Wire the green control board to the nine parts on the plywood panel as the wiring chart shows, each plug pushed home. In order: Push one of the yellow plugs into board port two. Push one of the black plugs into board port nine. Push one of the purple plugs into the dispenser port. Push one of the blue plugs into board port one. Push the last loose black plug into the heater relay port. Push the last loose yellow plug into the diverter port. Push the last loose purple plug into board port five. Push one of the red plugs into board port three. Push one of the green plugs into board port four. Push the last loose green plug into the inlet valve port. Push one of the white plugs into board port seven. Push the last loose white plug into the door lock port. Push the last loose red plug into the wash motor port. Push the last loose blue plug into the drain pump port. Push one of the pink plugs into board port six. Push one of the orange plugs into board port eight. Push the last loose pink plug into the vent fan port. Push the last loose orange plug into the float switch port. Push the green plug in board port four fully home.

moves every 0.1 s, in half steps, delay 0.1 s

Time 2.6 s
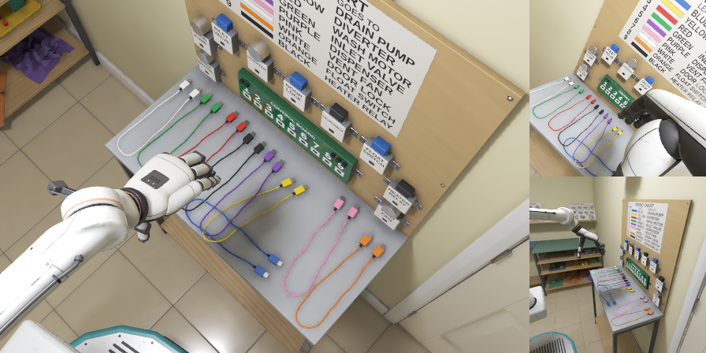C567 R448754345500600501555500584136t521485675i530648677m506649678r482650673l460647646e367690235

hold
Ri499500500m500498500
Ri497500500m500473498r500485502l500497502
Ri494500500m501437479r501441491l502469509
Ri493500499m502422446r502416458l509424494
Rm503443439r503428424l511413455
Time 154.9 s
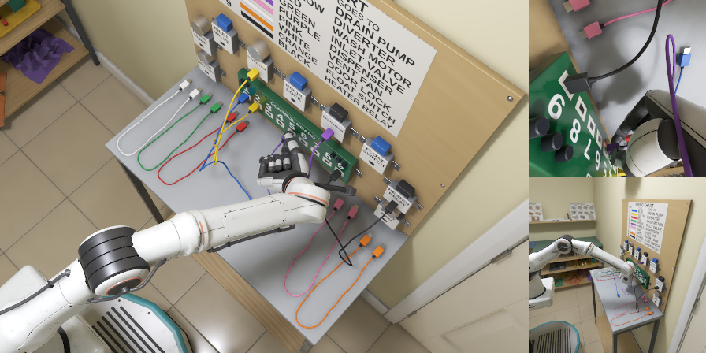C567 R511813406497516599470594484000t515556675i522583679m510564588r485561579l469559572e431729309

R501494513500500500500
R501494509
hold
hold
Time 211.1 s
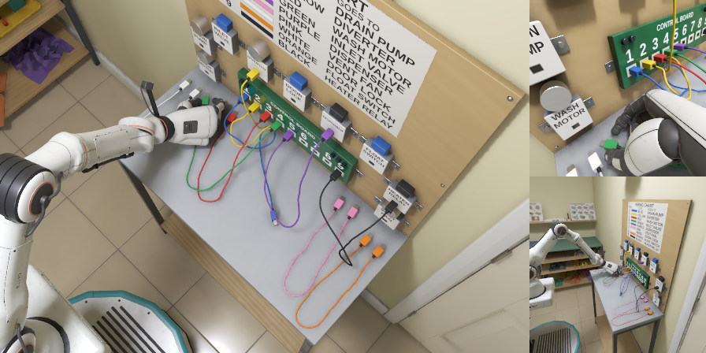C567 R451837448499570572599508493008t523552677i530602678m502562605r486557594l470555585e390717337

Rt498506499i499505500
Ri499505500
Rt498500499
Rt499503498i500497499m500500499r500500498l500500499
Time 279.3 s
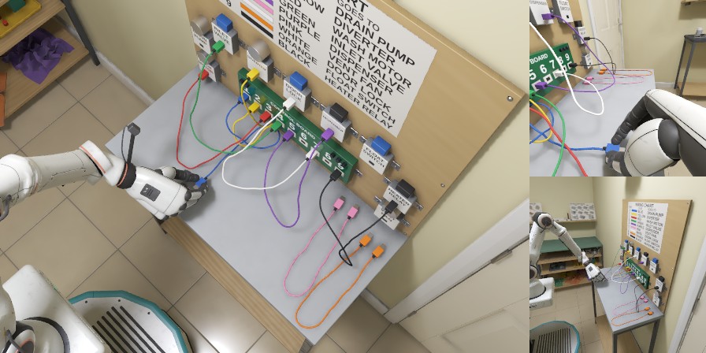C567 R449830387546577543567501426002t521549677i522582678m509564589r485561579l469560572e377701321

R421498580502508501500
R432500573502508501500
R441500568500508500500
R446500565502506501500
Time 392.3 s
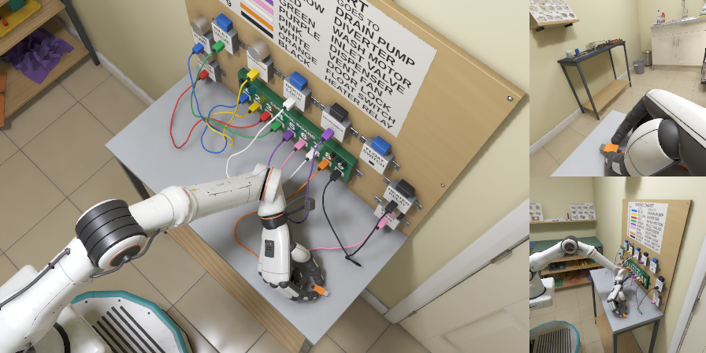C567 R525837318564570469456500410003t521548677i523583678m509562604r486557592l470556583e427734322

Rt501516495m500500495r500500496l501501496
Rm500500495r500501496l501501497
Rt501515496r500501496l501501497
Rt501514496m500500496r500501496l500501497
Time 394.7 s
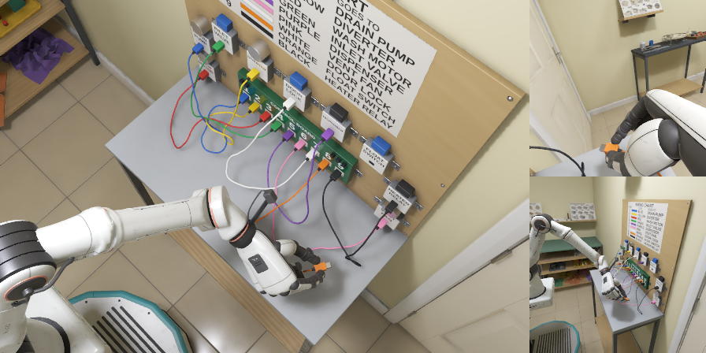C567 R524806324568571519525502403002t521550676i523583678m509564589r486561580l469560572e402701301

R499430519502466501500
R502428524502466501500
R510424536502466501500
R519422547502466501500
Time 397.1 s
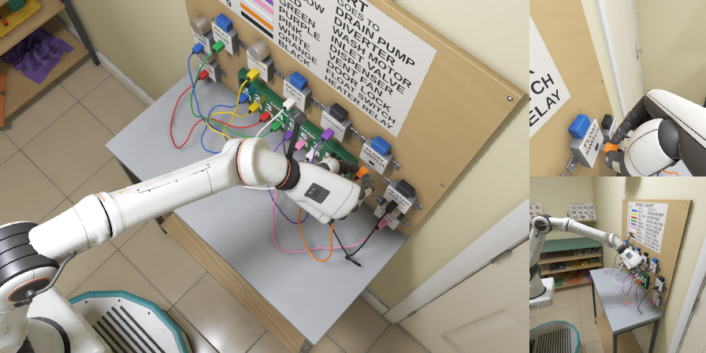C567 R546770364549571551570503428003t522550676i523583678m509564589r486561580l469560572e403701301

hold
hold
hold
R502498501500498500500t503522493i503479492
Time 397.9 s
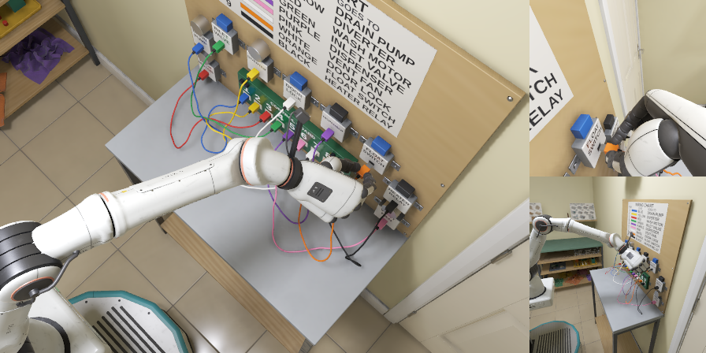C567 R547770365548571551571503429002t521550676i523583678m509564589r486561580l469560572e404702301

R503498503
R501498503
hold
hold
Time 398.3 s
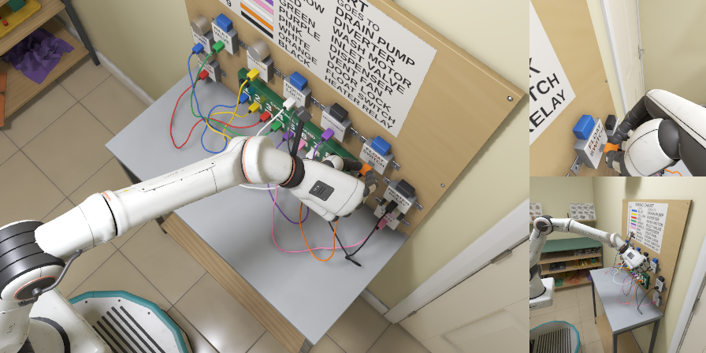C567 R548770366548571551571503429002t521550676i524583678m509564589r486561580l469560572e404702302

R504498506501502503500
R508498512503506503500
R507500511503506503500
R502500507503504503500
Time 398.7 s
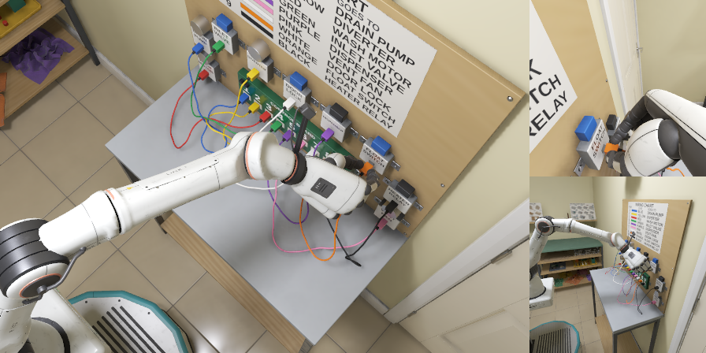C567 R549769367549571551569505428002t520550676i524583678m509564589r486561580l469560572e406703303

R504500508503506503500
R507502511505508504500t507523492
R507502515507510505500
R506504517507510505500
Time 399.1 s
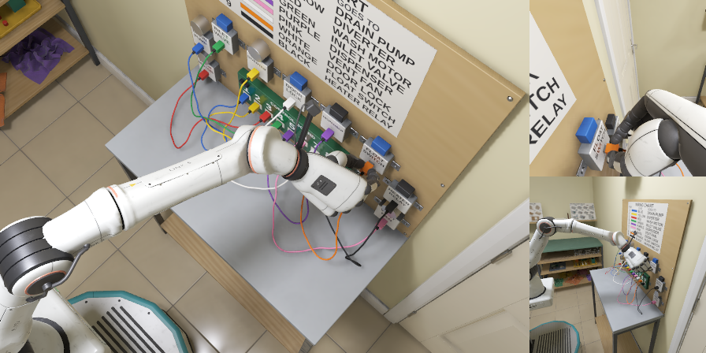C567 R549769368549571550565509424002t519551676i524583678m509564589r486561580l469560572e407705304

R508504518503506503500t505522493
R505504515502504501500
R503504514
hold
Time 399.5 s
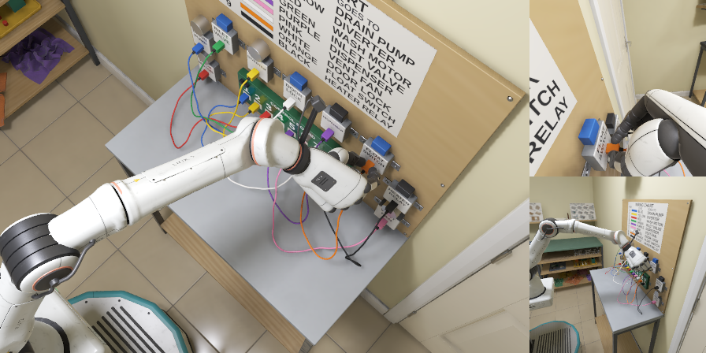C567 R550769369550571549560512421001t518552675i524584678m509564589r486561580l469560572e409707306

hold
hold
hold
hold
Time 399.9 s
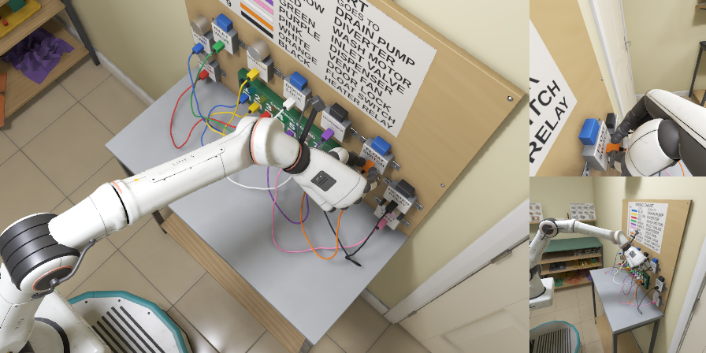C567 R550769369550571549560512421001t518552675i524584678m509564589r486561580l469560572e409707306

hold
R500502504t505518494i502479492
R495500496t502507498i501491497
R496500494500500500500t499500500i501500500
R495496496t500499500i501501500
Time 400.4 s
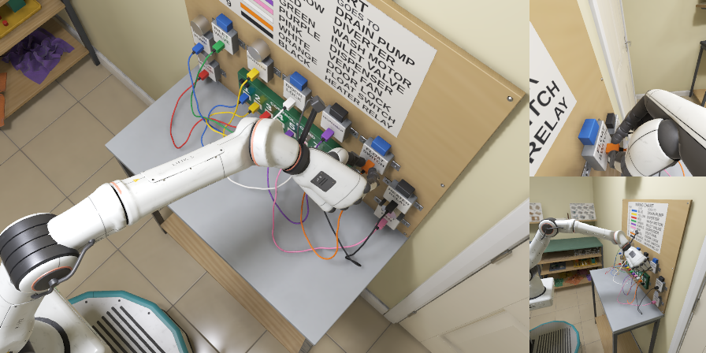C567 R549769369550571550561512421002t518551676i523584678m509564589r486561580l469560572e408706306

R487486489t500499500i500502500
R476476478t500498500i500502500
R463470467497496497500t500495500i499503500m500500501r500500501l500500501
R451472460494492493500t502489501i499509500m500501505r500497504l500500504
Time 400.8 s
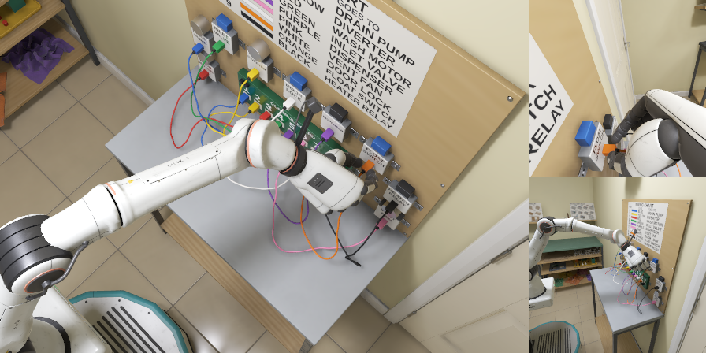C567 R546766366551571549561511422005t518549676i524587679m509564589r486561580l469560572e403702302

R435472450492490493500t502486501i498512500m500497510r500497509l501497507
R419472448492488493500t503489501m500499506r500499506l501498504
R406478465492486493500m499498509r500499504l501497506
R402488489495488496500t501497500m499500507r500500503l501498504
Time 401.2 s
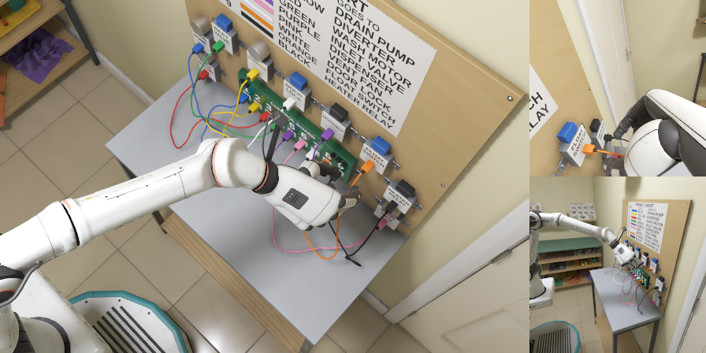C567 R533761357551570549567504426023t520536677i522598679m509562598r486558587l469557578e390694294

R400498512496490499500m500498505l501498504
R402504528497490501500m500500503r500500503l500500503
R404506535499490502500r500500503l500500502
R403506537499490502500r500500503
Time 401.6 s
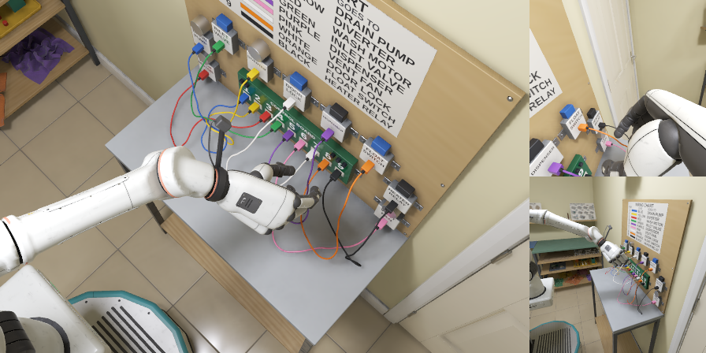C567 R511760358549570552573499431026t521534677i522600679m509561604r486558590l470555583e374689285

R402508540499490502500m500501501r500500503l501500501
R404510545501488503500
R412512553500488504500
R416514559499488504500
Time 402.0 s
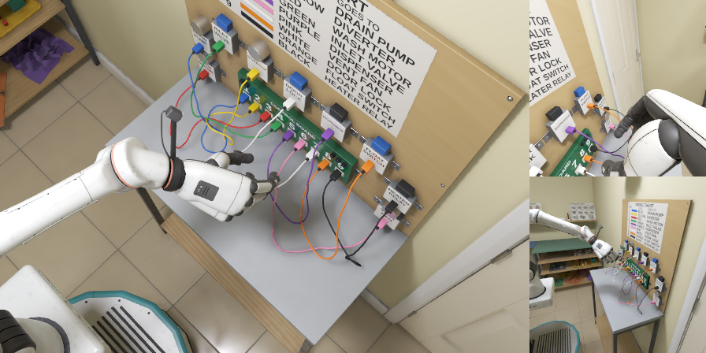C567 R488762368545570555578499437026t521533677i522600679m509562605r486557594l470555585e364688278

R420516566499488502500
R425518570501488503500
R428520573501488503500
R430518574501486503500
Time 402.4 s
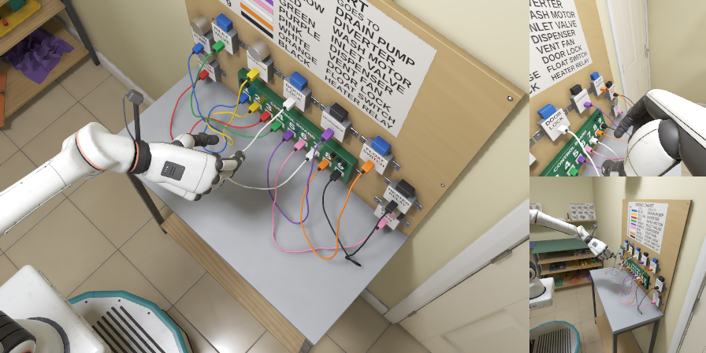C567 R472765380541570558582499443026t521533677i522600679m509562605r486557594l470555585e364688278

R427518575501486503500
R432518569499488502500
R445514556500490500500
R461510541502492501500
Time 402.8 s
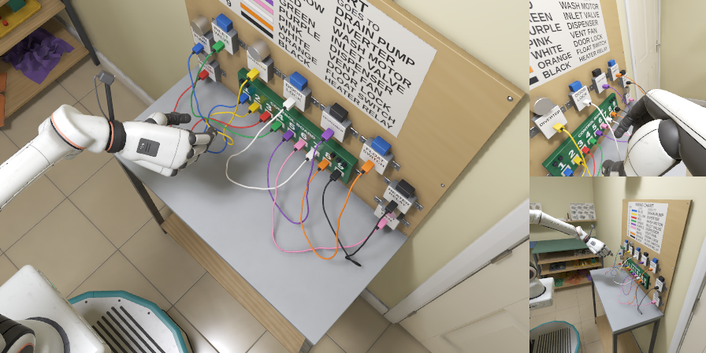C567 R456769396536571561586499450026t521533677i522600679m509562605r486557594l470555585e366689283

R480504520
hold
hold
R501498498
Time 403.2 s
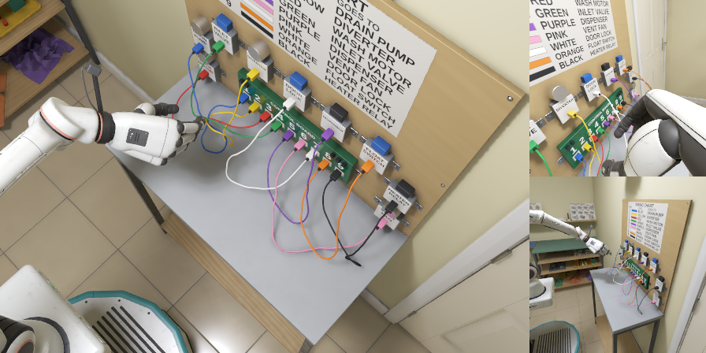C567 R451771402534570562588500452026t521533677i522600679m509562605r486557594l470555585e366689285

hold
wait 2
R501500496
hold
hold
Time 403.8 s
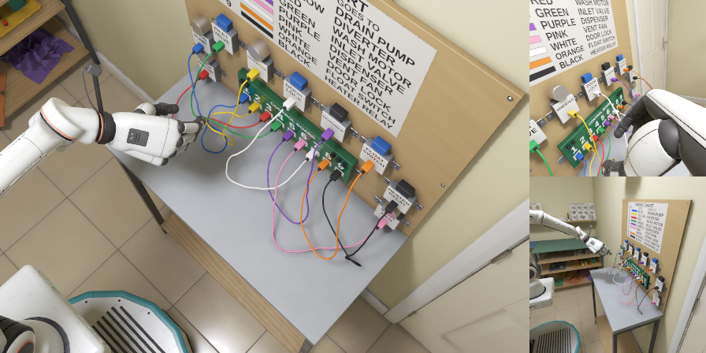C567 R451771402534570563588500453026t521533677i522600679m509562605r486557594l470555585e366689285

R501498498
hold
R511510500500504500500t501505500i500493499
R529530502500510500500
R547550507500516500500t500505500
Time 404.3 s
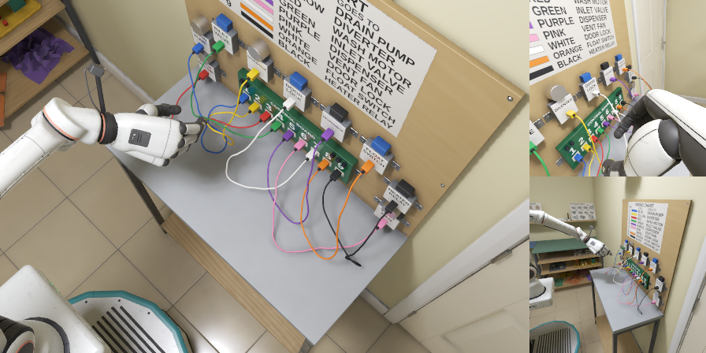C567 R453773402535571562587500451023t521536677i522597678m509562605r486557594l470555585e367689286

R557564508500520500500t500504500i499496500
R560568512500520500500t500504500i500496500
R561568514500520500500t500504500i500496500
R560564516501518498500t500505500i500495500
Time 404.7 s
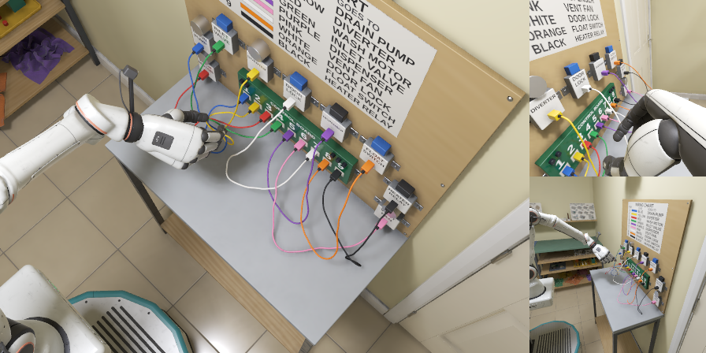C567 R468789405544571555578500437014t521541677i522591678m509562605r486557594l470555585e376694306

R558558515501514498500t500504500i500496500
R557550506503510499500t500505500i500496500
R555536495t500505500i501495500
R556526487t500505500
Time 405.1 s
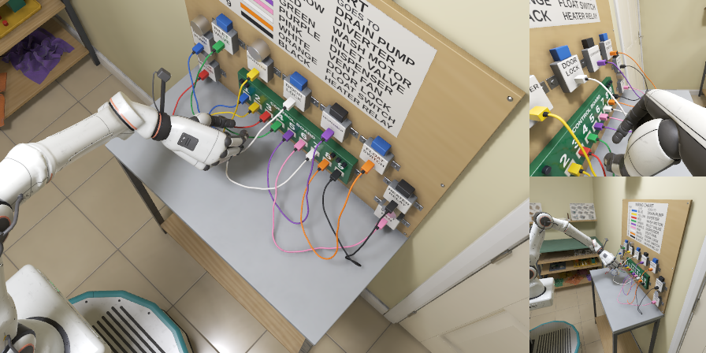C567 R479800407548571552573500432007t522546677i522587678m509562605r486557594l470555585e382700316

R553518490t500505500i501495500
R548518498t500505500i500495500
R540518508t500505500i500495500
R534516517t500505500i500495500
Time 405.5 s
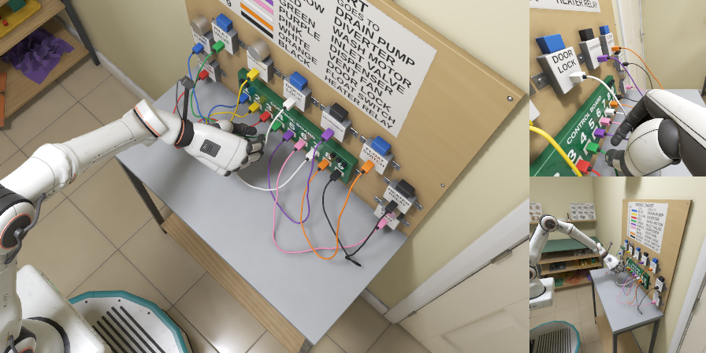C567 R491805407548571552573501432000t522553677i523580678m509562605r486557594l470555585e390705321

R532514518t499505500i500495500
R523510513t500505500i501495500
R509502505t500505500i501495500
Rt500506500i501494499
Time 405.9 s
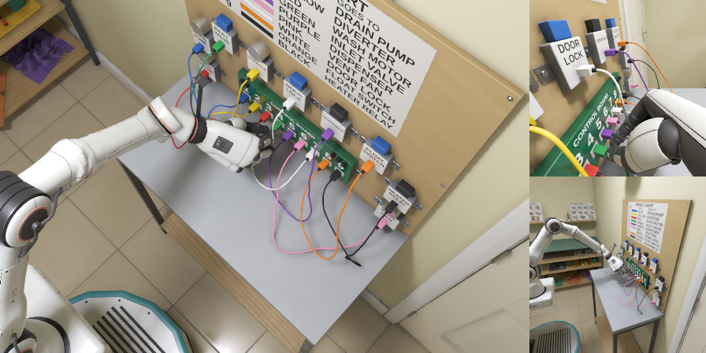C567 R496808410548571552573500432000t521557677i523576679m509562605r486557594l470555585e393708324

R499496497t500504499i500497499
Rt500508498i501492498m500500498r500500498l500500499
Rt501512496i502488496m500499495r500500496l501500496
Rr500500496
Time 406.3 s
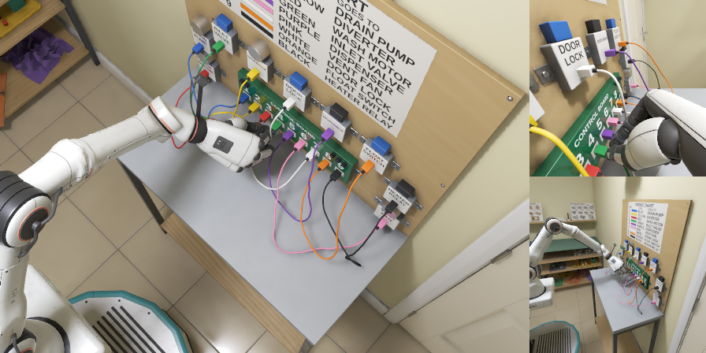C567 R496808410548570552573500432000t521557678i523574679m509562604r486557593l470555584e393708324

Rm500500495r500500496l501501496
Rm500500495r500500496l501501496
Rr500500496
Rm500500496r500501496l500501497
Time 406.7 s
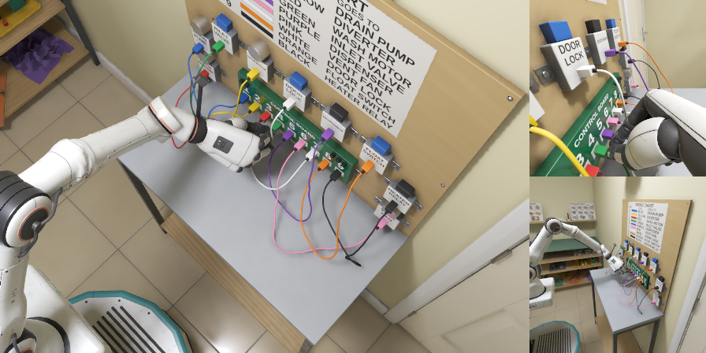C567 R496808410548570552573500432000t521559678i524574679m509561598r486557588l470556579e393708324

Rm500500496r500501496l500501497
Rm500500496r499501496l500501497
Rm500500496r499501496l500501497
Rm500501497r499501497l500501497
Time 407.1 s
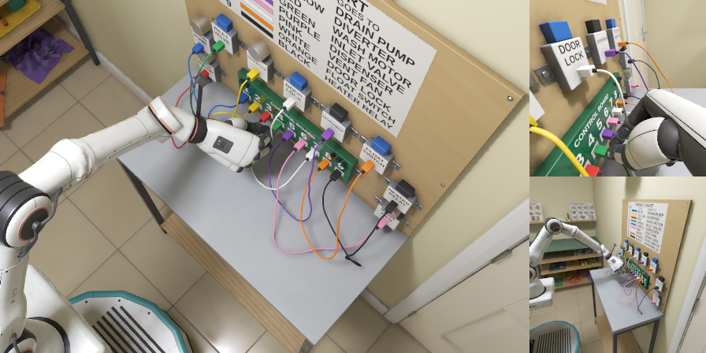C567 R496808410548570552573500432000t521559678i524574679m509561592r486558582l470558575e393708324

Rm500501497r500502498l500501498
Rm500502498r500502498
Rl500501499
Rr499502499
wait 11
R500504500
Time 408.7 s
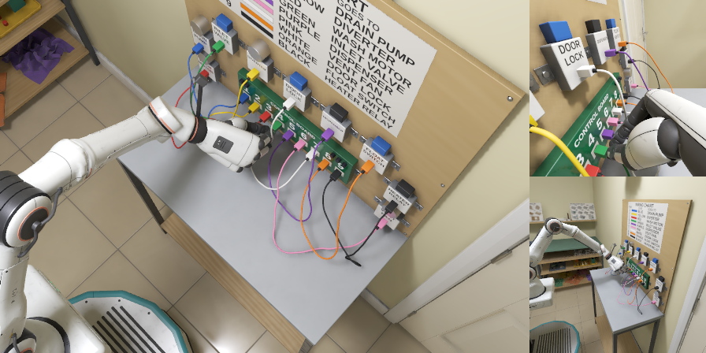C567 R496808410548570552573500432000t521559678i524574679m509564589r485561580l469560572e393708324

R499510502
R499510502
R499506502
R502502501
